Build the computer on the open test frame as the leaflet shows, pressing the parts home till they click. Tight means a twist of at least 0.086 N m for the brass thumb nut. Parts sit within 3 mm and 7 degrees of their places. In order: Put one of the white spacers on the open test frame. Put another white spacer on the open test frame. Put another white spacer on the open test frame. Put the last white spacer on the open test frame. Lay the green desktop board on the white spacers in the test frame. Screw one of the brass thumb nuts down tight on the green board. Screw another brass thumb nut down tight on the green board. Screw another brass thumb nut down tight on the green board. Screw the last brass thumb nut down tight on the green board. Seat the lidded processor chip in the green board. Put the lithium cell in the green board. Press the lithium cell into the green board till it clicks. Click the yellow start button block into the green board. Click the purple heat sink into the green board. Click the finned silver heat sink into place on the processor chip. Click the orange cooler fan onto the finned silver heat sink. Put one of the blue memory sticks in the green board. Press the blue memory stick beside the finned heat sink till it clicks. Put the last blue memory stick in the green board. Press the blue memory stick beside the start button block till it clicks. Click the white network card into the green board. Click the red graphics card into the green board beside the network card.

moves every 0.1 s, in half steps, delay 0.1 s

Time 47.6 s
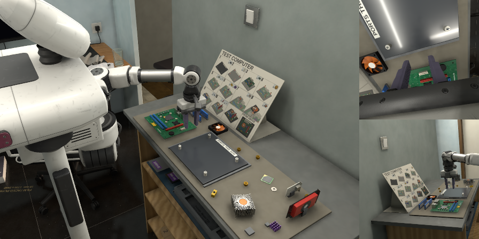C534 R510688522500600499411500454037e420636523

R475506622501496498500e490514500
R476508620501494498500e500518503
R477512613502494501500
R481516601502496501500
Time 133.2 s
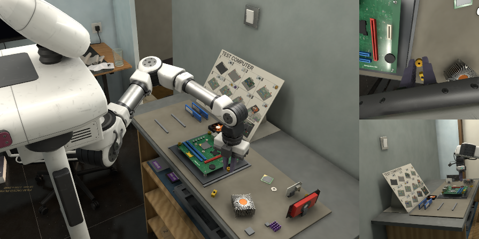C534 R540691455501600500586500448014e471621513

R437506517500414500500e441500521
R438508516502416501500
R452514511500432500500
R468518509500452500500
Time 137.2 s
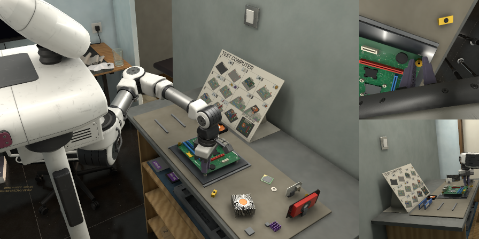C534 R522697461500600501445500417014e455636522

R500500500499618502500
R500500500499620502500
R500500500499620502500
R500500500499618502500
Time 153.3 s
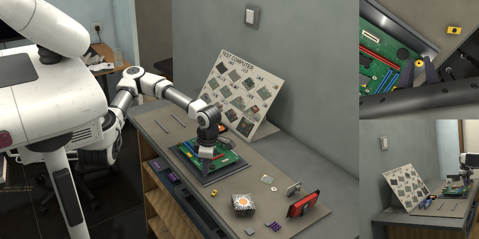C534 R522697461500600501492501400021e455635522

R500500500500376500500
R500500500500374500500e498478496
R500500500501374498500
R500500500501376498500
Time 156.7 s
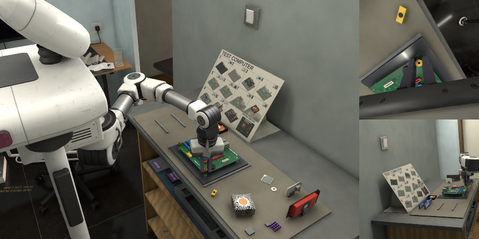C534 R522697461500600500400500498014e455642523

R500500500499626502500e502522501
R500500500499626502500
R500498500500624503500
R501498498502624501500
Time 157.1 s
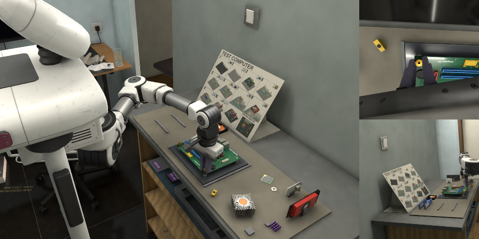C534 R522697461500600500436500577014e456646523

R501498498500626500500
R500498500500626500500
R500498500500616500510
R500498500500574500507
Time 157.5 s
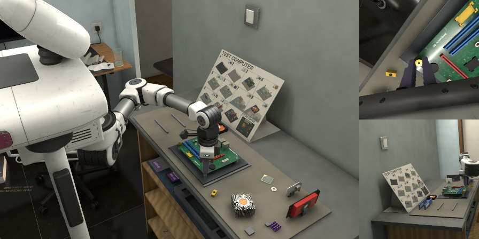C534 R522697461500600500521500598014e456649523

R501498498500530500500
hold
R500500500500492500500
R499502502500450500500e500506500
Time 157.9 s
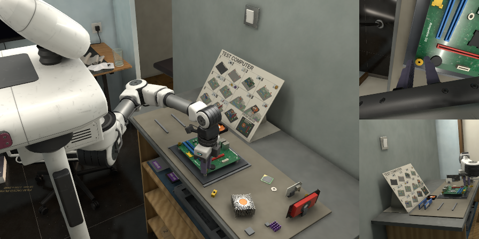C534 R522697460500600500552500586021e457649523

R499502502500408500500
R500500500500384500500
R500500500500380500500
R500500500501380498500
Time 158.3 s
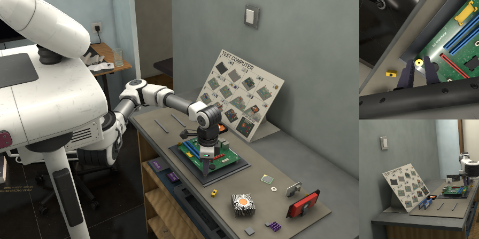C534 R522697461500600500500500600021e457649523

R500500500501380498500
R500500500501378498500
R500500500498378499500
R500500500498380499500
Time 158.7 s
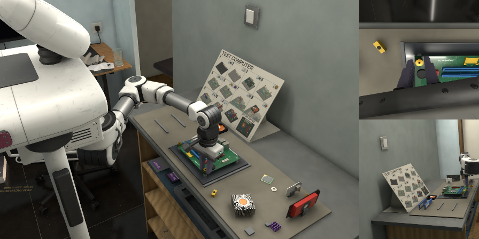C534 R522697461500600501423500564021e456645523

R500500500500380500500e497486500
R500500500500380500500
R500498500501378498500
R500498500501378498500
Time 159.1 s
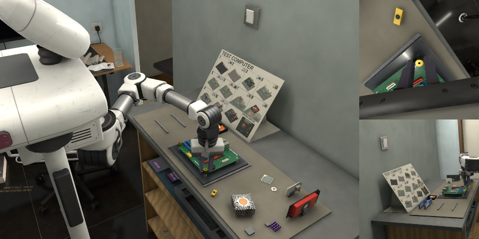C534 R522697461500600500401500483021e456642523

R500500500500380500500e498484499
R500500500500380500500
R500500500501380498500
R500500500501380498500
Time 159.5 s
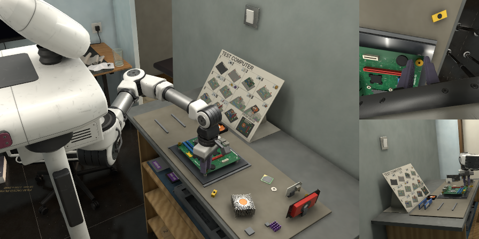C534 R522697461499600500449500414021e455637522

R500500500500386497479e498484496
R500500500498426499500
R500500500500472500500
hold
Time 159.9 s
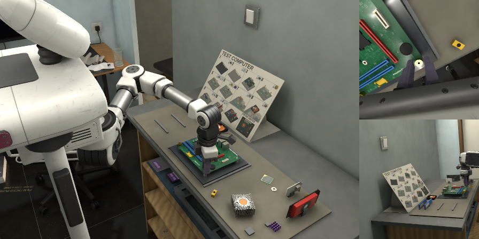C534 R522697461500600500521500402021e455634522

hold
hold
hold
hold
R500500500500544500500
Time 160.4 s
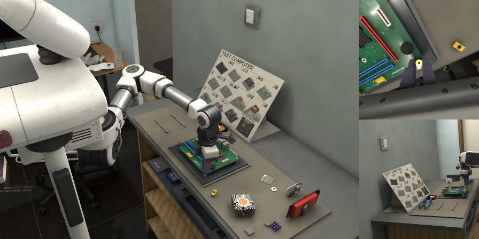C534 R522697461500600500522500403014e455633522

R500500500500586500500
R500500500499606502500
R500500500499608502500
R500500500499608502500
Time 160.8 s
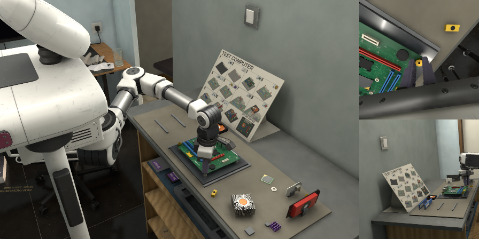C534 R522697461500600500465500406014e455636522

R500500500500608500500
R500500500500608500500e504524501
R500500500500610500500
R500500500499610502500
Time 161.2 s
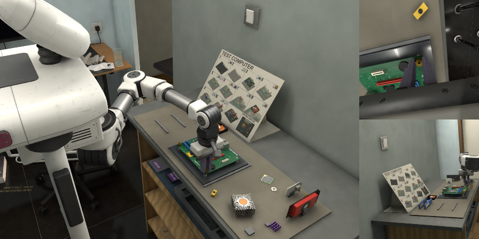C534 R522697461500600500409500458014e455640523

R500500500499608502500
R500500500500608500500
R500500500502608501500
R500500500502610501500e504520501
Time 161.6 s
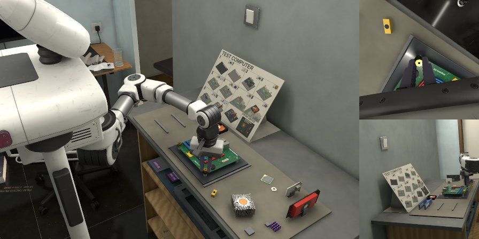C534 R521697461500600500406500534014e455643523

R502500501499606502500
R500500500500478500500
hold
hold
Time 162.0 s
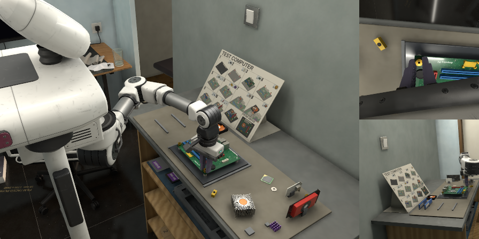C534 R522697461500600500418500558014e456646523

hold
hold
R500500500500522500500
R500500500500544500500
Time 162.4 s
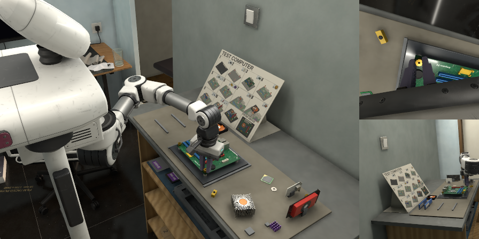C534 R522697461500600500415500553013e456645523

R500500500500538500500
hold
hold
hold
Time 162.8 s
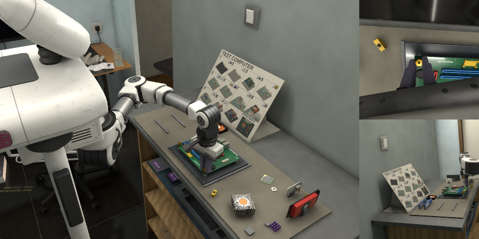C534 R522697461501600500427500569013e456646523

R500500500500502500510
R500500500500502500508
hold
hold
hold
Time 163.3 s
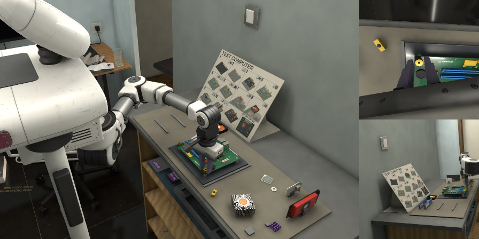C534 R522697461501600500428500569021e456646523

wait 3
R505482496500496500500
R516464495500490500500
R545452487500474500500
R576454480500458500504
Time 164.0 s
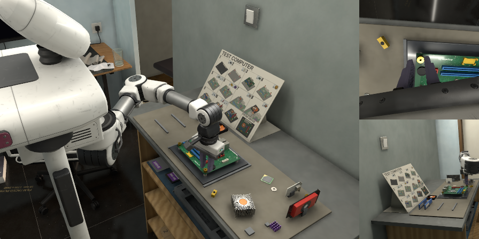C534 R523694460501600500426500567021e457644522

R600464471500444500500
R613476468500436500500
R617486466500434500500
R619492465501432498500
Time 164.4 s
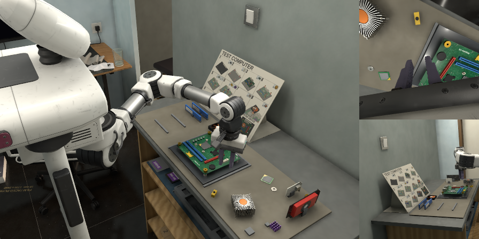C534 R542686455500600500406500535025e475636515

R619496465501432498500
R619498465501432498500
R619502465500432497500
R621504466500432497500
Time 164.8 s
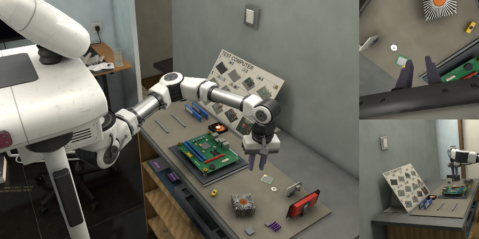C534 R566684447499600500401499487025e495633501

R620506468500432497500
R618506467501434498500
R610510468501438498500
R599512472502446497500
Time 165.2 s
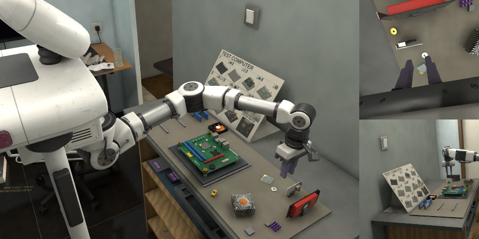C534 R591685440499600499418499442025e511634481

R572516482502460497500
R546516489501474498500
R521512499501488498500
R507506500
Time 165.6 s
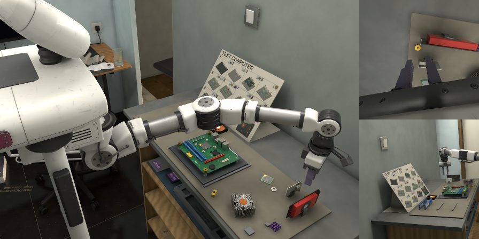C534 R607688435499600500440499420025e521637462

hold
hold
R500516500
R501532498
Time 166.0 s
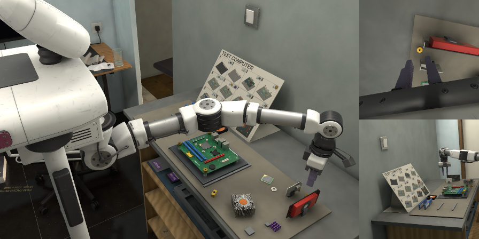C534 R607688435500600500441500419025e521637461

R501544498
R500546497
R500546497498500499500
R500544497
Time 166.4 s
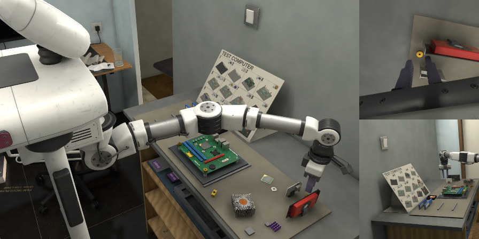C534 R608696434500600500441500419025e521641462

R501538498
R500532497
R501518498
R500506500
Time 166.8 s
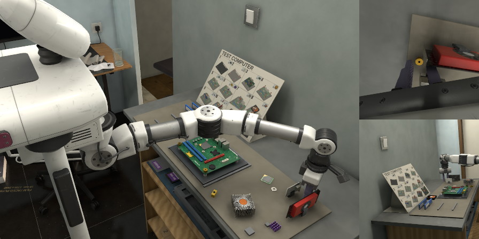C534 R608705434500600500441500419025e521645463

hold
R500500500500500500474
hold
hold
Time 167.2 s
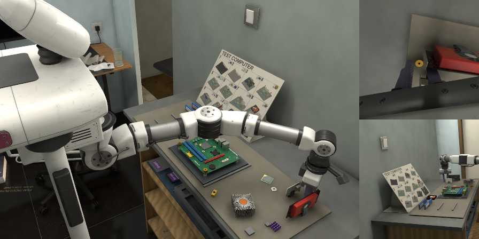C534 R608705434500600500441500419023e521645463

hold
hold
hold
R500480500
R498458499500498500500
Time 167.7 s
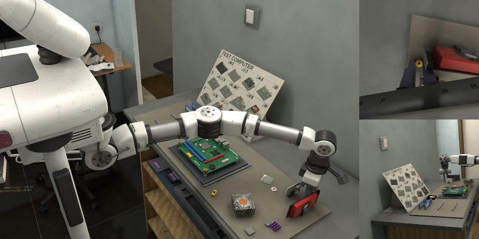C534 R608705434500600500441500419014e521645463

R496434502500494500500
R488424509500484500500
R472430524500460500500
R455446539500434500500
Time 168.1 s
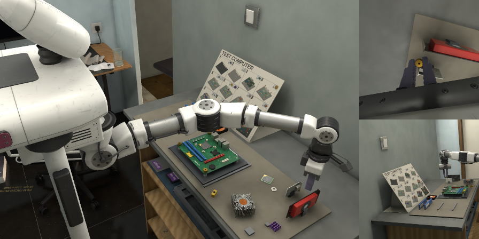C534 R606692435500600500448500415014e521639464

R448464546500420500500
R445476546500416500500
R443486545499416502500
R445490546499416502500
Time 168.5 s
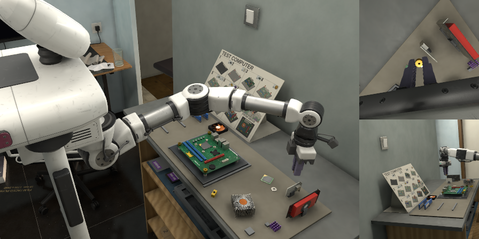C534 R595684444501600500502500400014e513632479

R445494546499416502500
R445496546500416500500
R445498546500416500500
R445500546500416500500
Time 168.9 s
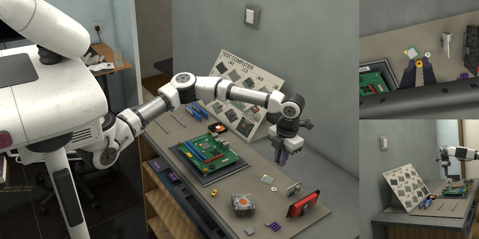C534 R583683454501600500559500419014e502628492

R445502546499416502500
R443504545499416502500
R445506546500416500500
R445508546500416500500e444486538
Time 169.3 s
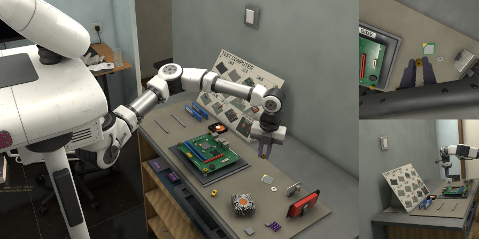C534 R572684464500600500594500467014e491624501

R445512546500416500500
R445518546500416500500
R447528543500418500500
R451538538499426502500
